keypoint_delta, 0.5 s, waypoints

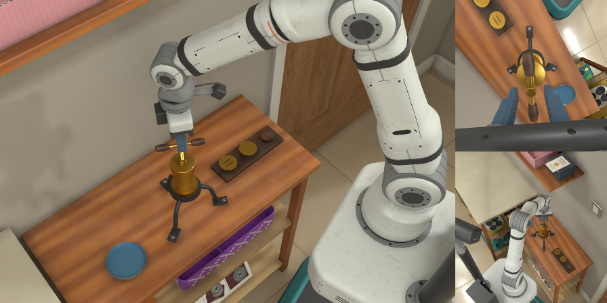R -98 925 706, 0 100 0, 21 0 -98, 36. Base. Camera 1221, 0 81 59, 100 -1 0

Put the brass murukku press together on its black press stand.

R500497500459500463541501537 B500500500
